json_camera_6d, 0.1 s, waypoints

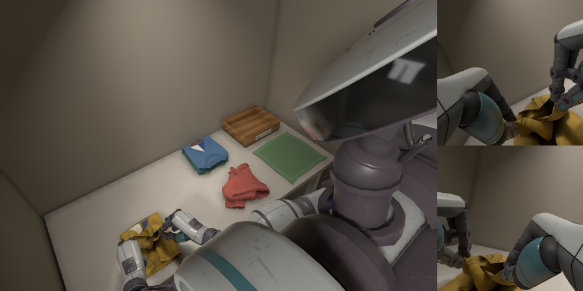R -186 295 924, -71 39 58, -45 -89 5, 0, tips 23 47 154, 25 65 155, 9 56 79. L -273 338 879, -23 17 96, 46 88 -5, 0, tips 21 -46 153, 25 -65 155, 9 -56 79. Base. Camera 1701, -2 -73 -68
{"right": {"position": [-0.186, 0.295, 0.924], "rotation": [-0.542, 0.225, -0.810, -0.448, -0.893, 0.052], "gripper": 0.000, "thumb": [0.023, 0.047, 0.154], "index": [0.025, 0.065, 0.155], "middle": [0.009, 0.056, 0.079]}, "left": {"position": [-0.273, 0.338, 0.879], "rotation": [0.855, -0.434, 0.284, 0.464, 0.885, -0.045], "gripper": 0.000, "thumb": [0.021, -0.046, 0.153], "index": [0.025, -0.065, 0.155], "middle": [0.009, -0.056, 0.079]}, "base": [0.000, 0.000, 0.000]}

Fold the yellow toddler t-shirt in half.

{"right": {"position": [-0.178, 0.319, 0.932], "rotation": [-0.536, 0.243, -0.809, -0.437, -0.899, 0.020], "gripper": 0.000, "thumb": [0.024, 0.075, 0.143], "index": [0.029, 0.038, 0.144], "middle": [0.009, 0.056, 0.079]}, "left": {"position": [-0.264, 0.363, 0.887], "rotation": [0.857, -0.430, 0.282, 0.451, 0.892, -0.010], "gripper": 0.000, "thumb": [0.024, -0.072, 0.143], "index": [0.030, -0.038, 0.144], "middle": [0.009, -0.054, 0.079]}, "base": [0.000, 0.000, 0.000]}
